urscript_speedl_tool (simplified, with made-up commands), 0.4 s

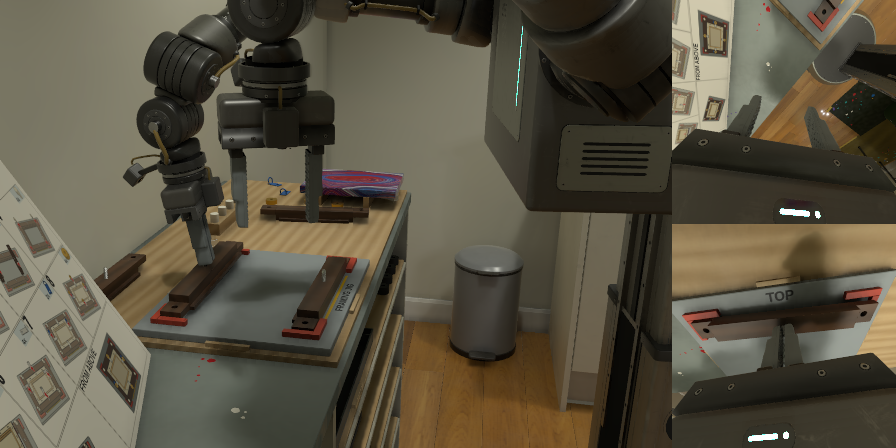R -192 402 1044, 18 98 2, 8 -3 100, 4. L -59 236 737, 0 100 0, 97 0 22, 62. Base. Camera 472, 0 32 95, 100 -1 0

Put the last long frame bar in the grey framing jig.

right: speedl(in_tool([0.004, 0.006, 0.017, 0.09, 0.01, -0.02]), a=5)
right: rq_move(255)
left: speedl(in_tool([0.000, 0.000, 0.000, 0.00, 0.00, 0.00]), a=5)
left: rq_move(112)
set_base([0.000, 0.000, 0.000])
